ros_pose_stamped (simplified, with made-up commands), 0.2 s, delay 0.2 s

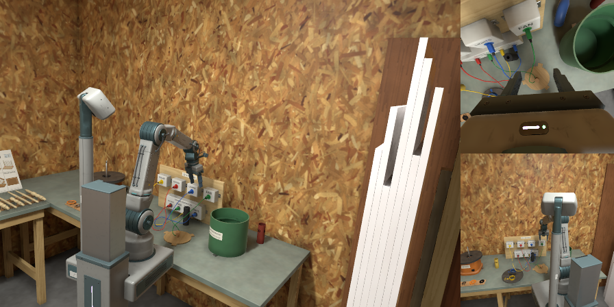R 536 -39 316, 24 -11 -97, -42 -91 0, 66. Base. Camera -1052 -821 892, 91 34 -22, 37 -93 8
pose: {position: {x: 0.5359, y: -0.0393, z: 0.3155}, orientation: {x: 0.968, y: -0.213, z: 0.127, w: 0.027}}
gripper: {position: 0.0664}
base: {forward: 0.0000, left: 0.0000, turn_left: 0.000}

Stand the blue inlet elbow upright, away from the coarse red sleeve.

pose: {position: {x: 0.5415, y: -0.1525, z: 0.3127}, orientation: {x: 0.953, y: -0.302, z: 0.021, w: 0.011}}
base: {forward: -0.0002, left: 0.0000, turn_left: 0.000}
